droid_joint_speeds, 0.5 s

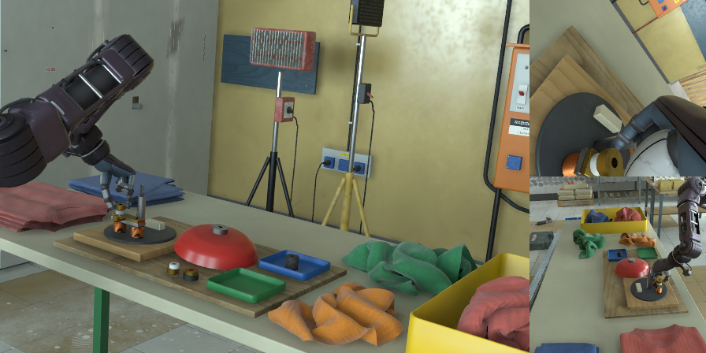R joints 119 -1 -129 98 84 -74 108, 503 5 101, -9 -25 -96, 95 -32 0, 17, tips 12 18 104, 13 59 106, 5 37 52, -8 35 47, -18 35 43. Torso joints 566. Base. Camera -645 -1061 505, 84 51 -20, 53 -84 7

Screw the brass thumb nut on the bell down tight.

[-0.12, 0.75, 0.14, 0.50, -0.88, 0.91, -1.46, 0.77, 0.002, 0.000, 0.000, -0.002, 0.003, 0.000, 0.000, -0.003, 0.016, 0.001, -0.003, 0.010, -0.001, -0.002, 0.005, -0.003, 0.000, 0.000, 0.000]
